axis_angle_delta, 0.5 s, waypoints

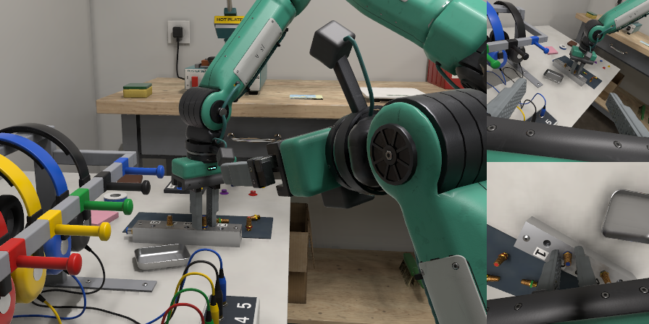R 532 -384 44, 2 0 -100, 84 54 1, 20. L 446 8 260, 38 -89 -26, -90 -42 14, 110. Camera 521 532 391, -6 -97 -25, -100 6 1

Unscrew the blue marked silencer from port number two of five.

right position: 0.0 0.0 0.0; rotation: 0.01 0.02 -1.00 5.7; gripper: 0.0
left position: 0.0 0.0 0.0; rotation: -0.57 -0.82 0.00 0.1
